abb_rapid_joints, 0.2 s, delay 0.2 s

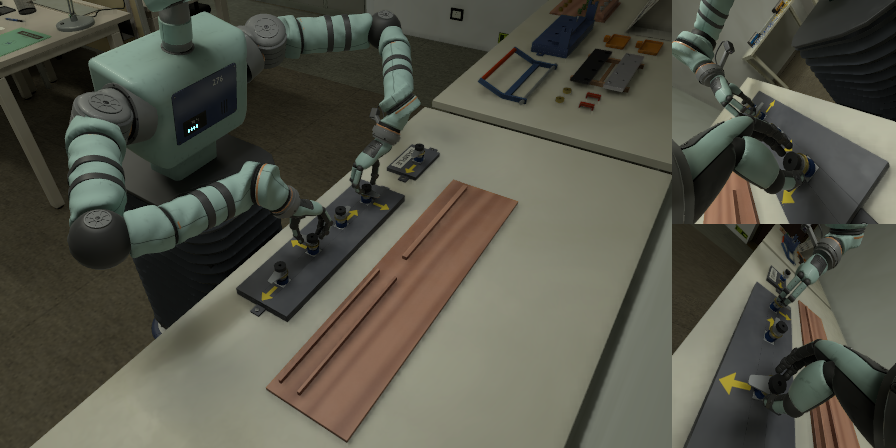R joints 79 59 -74 124 79 -58 41, 433 -53 55, 0 -2 -100, 45 89 -2, 30, tips 13 18 104, 20 61 105, 5 61 105. L joints 74 72 -71 112 132 -64 -40, 436 161 56, 0 1 -100, 19 98 1, 30, tips 13 -18 104, 20 -61 105, 5 -60 105. Torso joints 180. Base. Camera 991 -681 795, -47 60 -65, 81 58 -5
T_ROB_R: MoveAbsJ [78.9,58.7,-74.2,123.7,78.9,-57.7,40.7], vmax, fine, tool0;
T_ROB_R: g_MoveTo 30.1;
T_ROB_R: Set_thumb [12.9,18.1,104.3];
T_ROB_R: Set_index [19.8,60.6,105.1];
T_ROB_R: Set_middle [4.9,60.8,105.2];
T_ROB_L: MoveAbsJ [74.3,71.9,-70.7,111.6,131.7,-64.1,-39.5], vmax, fine, tool0;
T_ROB_L: g_MoveTo 29.9;
T_ROB_L: Set_thumb [12.8,-18.0,104.1];
T_ROB_L: Set_index [20.1,-60.7,105.2];
T_ROB_L: Set_middle [5.2,-60.4,104.7];
Set_torso [180.0];
Set_base [0.0,0.0,0.0];

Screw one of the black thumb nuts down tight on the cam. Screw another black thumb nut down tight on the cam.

T_ROB_R: MoveAbsJ [80.2,52.9,-71.7,104.9,127.1,-67.8,-31.7], vmax, fine, tool0;
T_ROB_R: g_MoveTo 30.3;
T_ROB_R: Set_thumb [12.1,18.7,104.3];
T_ROB_R: Set_index [19.8,60.4,105.1];
T_ROB_R: Set_middle [4.9,60.0,105.2];
T_ROB_L: MoveAbsJ [73.9,79.3,-75.0,129.7,79.3,-46.5,33.8], vmax, fine, tool0;
T_ROB_L: g_MoveTo 30.2;
T_ROB_L: Set_thumb [12.9,-17.8,104.2];
T_ROB_L: Set_index [20.1,-59.9,105.1];
T_ROB_L: Set_middle [5.1,-60.5,104.6];
Set_base [-0.1,0.1,0.0];
